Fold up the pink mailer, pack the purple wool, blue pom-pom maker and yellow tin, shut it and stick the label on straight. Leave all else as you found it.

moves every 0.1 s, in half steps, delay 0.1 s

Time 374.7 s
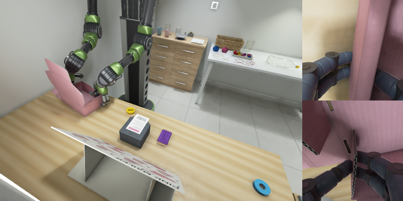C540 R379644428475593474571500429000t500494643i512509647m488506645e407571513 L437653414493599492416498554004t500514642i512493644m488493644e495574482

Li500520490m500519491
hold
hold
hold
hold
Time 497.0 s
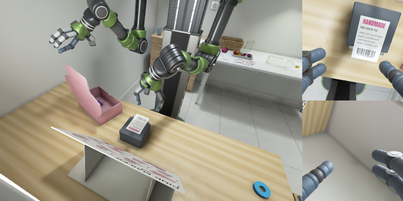C540 R411559396435542437523432431052t500465645i512534646m488534647e488577477 L512605364499600493404501527072t500545646i512456647m488456647e582576426

L662474442494466492500
L662482442494464492500
L661490438494464490500
L659498435492462490500
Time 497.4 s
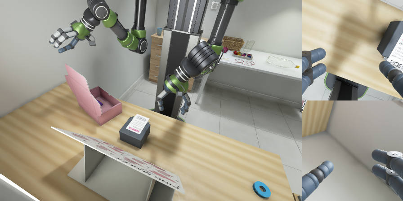C540 R411559396435542437523432431052t500465645i512534646m488534647e488577477 L537601354504599490400505508072t500545646i512456647m488456647e588577430

L658506431492462490500
L655516425492462490500
L650526419492464490500
L646536414492464490500
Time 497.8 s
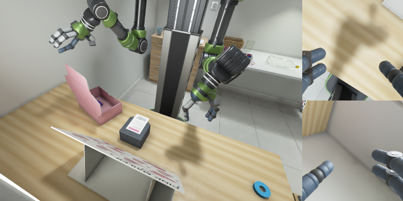C540 R411559396435542437523432431052t500465645i512534646m488534647e488577477 L562601343510599488401508488072t500545646i512456647m488456647e591577430

L642542409493464492500
L640550408493464492500
L637556407493464494500
L633562409492464497500
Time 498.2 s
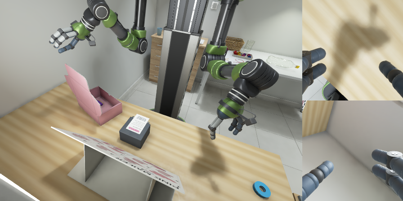C540 R411559396435542437523432431052t500465645i512534646m488534647e488577477 L585608329516598488406511468072t500545646i512456647m488456647e592577424

L633566409494462500500
L632570411493460505500
L633574413495454509500
L633578418496444517500
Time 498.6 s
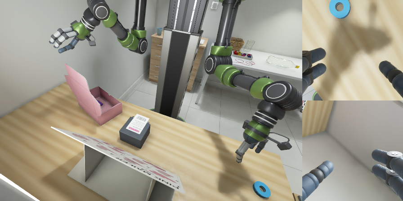C540 R411559396435542437523432431052t500465645i512534646m488534647e488577477 L605618315518598489414510450072t500545646i512456647m488456647e596574414

L625578425496438523500
L593558447497450519500
L553532472
L521510489497486503500
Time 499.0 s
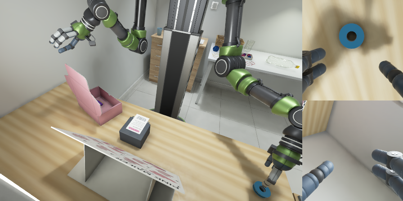C540 R411559396435542437523432431052t500465645i512534646m488534647e488577477 L625630302511599493432502426072t500545646i512456647m488456647e604570402

L504500498498496501500
hold
hold
L503540497t500504500i500496500m500496500
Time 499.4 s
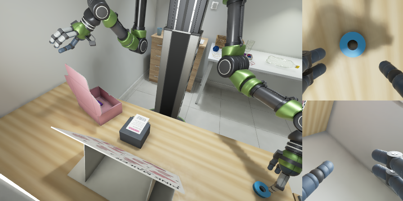C540 R411559396435542437523432431052t500465645i512534646m488534647e488577477 L627631301510599492437500423072t500545646i512456647m488456647e605569400

L508582493
L510606492
L510602494
L509580496
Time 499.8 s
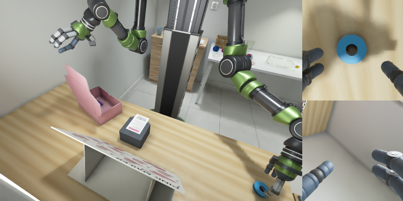C540 R411559396435542437523432431052t500465645i512534646m488534647e488577477 L628641300509599493437500423079t500549646i512452647m488453647e606567397

L506560500
L504536500
hold
hold
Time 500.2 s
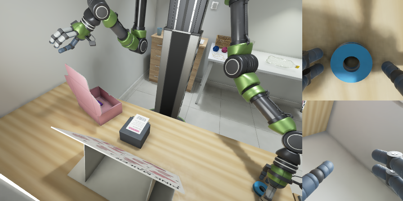C540 R411559396435542437523432431052t500465645i512534646m488534647e488577477 L629653299510599493437500423080t500549646i512452647m488452647e608564392

hold
hold
Lt500496500i500504500m500504500
Lt500489500i500511500m500512500
Lt500489500i500511500
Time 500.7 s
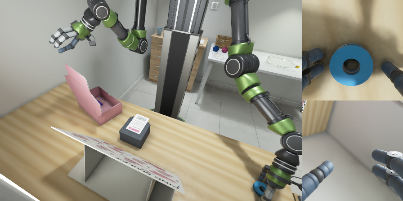C540 R411559396435542437523432431052t500465645i512534646m488534647e488577477 L630653299510599492437500423076t500547646i512454647m488454647e609564392

Lt500489500i500512500m500512500
Lt500497500i500503500m500502500
Lt500487497i500510498m500510498
Lt500475493i500519496m500519496
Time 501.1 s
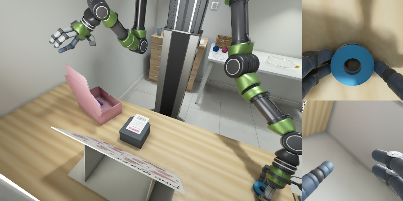C540 R411559396435542437523432431052t500465645i512534646m488534647e488577477 L629653299510599492437500423055t500536646i512465647m488465647e609564392

Lt500469489i500524493m500525493
Lt500474492i500520495m500524494
Lt500476493
Lt500479494i500518496m500522495
Lt500480495i500517497m500520496
Lt500482496i500516497
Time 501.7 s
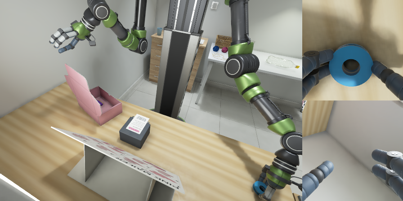C540 R411559396435542437523432431052t500465645i512534646m488534647e488577477 L629654299510599492437500423048t500532644i512468646m488466646e609564392

Li500515497m500519496
Lt500482496m500518497
Lt500483496i500513497m500517497
hold
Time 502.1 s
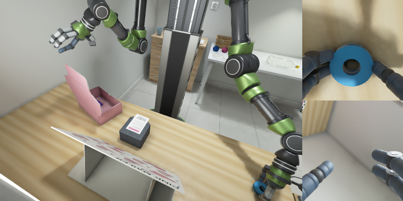C540 R411559396435542437523432431052t500465645i512534646m488534647e488577477 L629654299510599492437500423049t500533645i512468646m488466646e609564392

L497496503m500516497
Lt500484497
hold
hold
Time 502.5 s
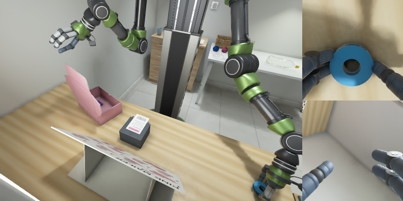C540 R411559396435542437523432431052t500465645i512534646m488534647e488577477 L629653299510599492437500423049t500533645i512468646m488466646e609564392

Li500512498
hold
Lm500515497
L501496502t500476493i500518496m500522495
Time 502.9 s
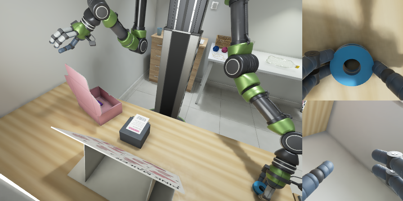C540 R411559396435542437523432431052t500465645i512534646m488534647e488577477 L629653299510599492437500423049t500533645i512468646m488466646e608564392

L501492502t500470490i500523494m500526493
L499482503t500469489i500523493m500527492
L497466503t500470490
L495440504
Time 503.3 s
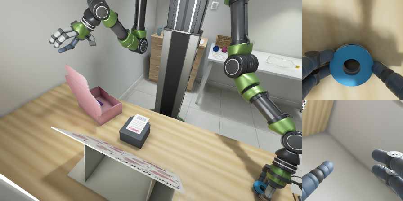C540 R411559396435542437523432431052t500465645i512534646m488534647e488577477 L629652299510599492437500423048t500532645i512469646m488466646e608565393

L495410504
L494410507
L496434506
hold
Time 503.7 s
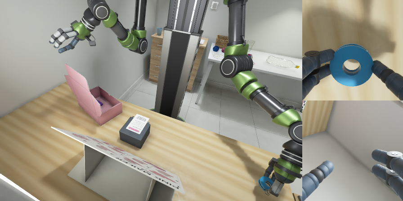C540 R411559396435542437523432431052t500465645i512534646m488534647e488577477 L629640299510599492437500423048t500532645i512469646m488466646e607567397

Lt500472491i500522494m500526493
hold
hold
L461504537498508496500
L423506575499516492500
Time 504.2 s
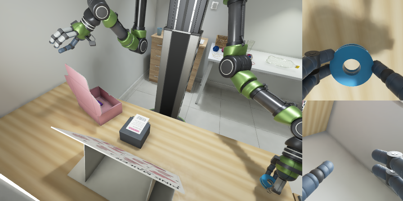C540 R411559396435542437523432431052t500465645i512534646m488534647e488577477 L628638300510599492437500423048t500532645i512469646m488466646e606568398

L385500605498526490500
L371484611499530487500
L365466609502534488500
L366454607504538488500
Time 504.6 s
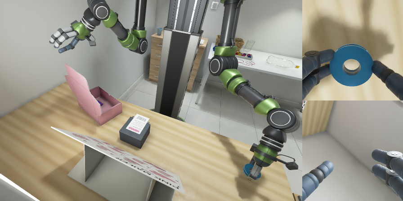C540 R411559396435542437523432431052t500465645i512534646m488534647e488577477 L614638312513599490429503430048t500532645i512469646m488466646e598574414

L369442603505540487500
L371434603505540487500
L376428603505542487500
L378424604505542487500
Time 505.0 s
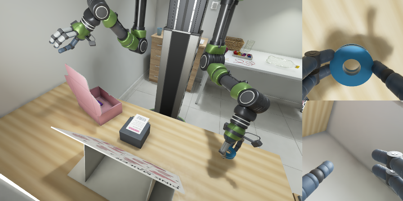C540 R411559396435542437523432431052t500465645i512534646m488534647e488577477 L593630329519598488416510446048t500532645i512469646m488466646e593577431

L381422605505544487500
L380422603505546487500
L378424604505548487500
L375428601504550488500
